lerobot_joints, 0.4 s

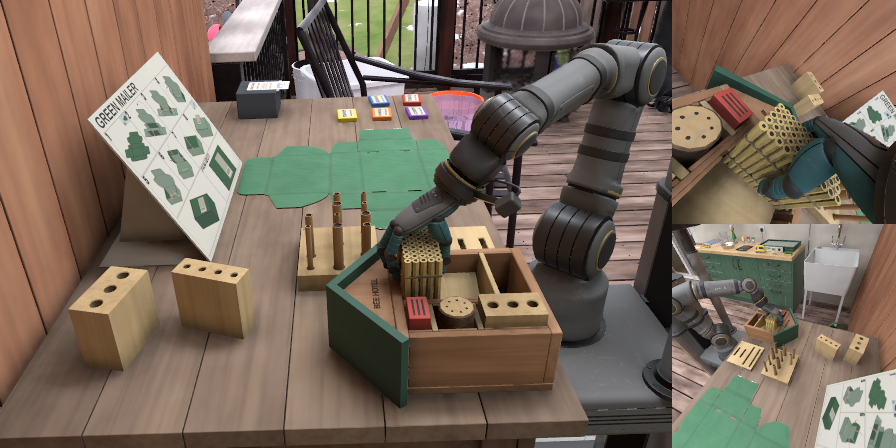R joints -45 -29 -4 126 -29 59 50, 328 144 947, -3 -2 -100, 100 1 -3, 46, tips 13 8 104, 18 67 105, 3 67 105. Torso joints 373. Base. Camera 429 825 1400, 1 -87 -49, -100 1 -3
{"j1.pos": -44.8, "j2.pos": -29.4, "j3.pos": -4.3, "j4.pos": 125.8, "j5.pos": -29.4, "j6.pos": 59.1, "j7.pos": 49.6, "grip.pos": 57, "thumb_x.pos": 13.3, "thumb_y.pos": 8.1, "thumb_z.pos": 104.5, "index_x.pos": 18.3, "index_y.pos": 66.8, "index_z.pos": 105.2, "middle_x.pos": 3.4, "middle_y.pos": 66.8, "middle_z.pos": 105.2, "t1.pos": 373.4, "forward.pos": 0.0, "left.pos": 0.0, "turn_left.pos": 0.0}

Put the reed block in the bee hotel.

{"j1.pos": -44.8, "j2.pos": -29.4, "j3.pos": -4.3, "j4.pos": 126.0, "j5.pos": -29.4, "j6.pos": 59.1, "j7.pos": 49.7, "grip.pos": 72, "thumb_x.pos": 13.8, "thumb_y.pos": 2.5, "thumb_z.pos": 104.5, "index_x.pos": 18.3, "index_y.pos": 73.8, "index_z.pos": 105.3, "middle_x.pos": 3.4, "middle_y.pos": 73.3, "middle_z.pos": 105.2, "t1.pos": 373.5, "forward.pos": 0.0, "left.pos": 0.0, "turn_left.pos": 0.0}
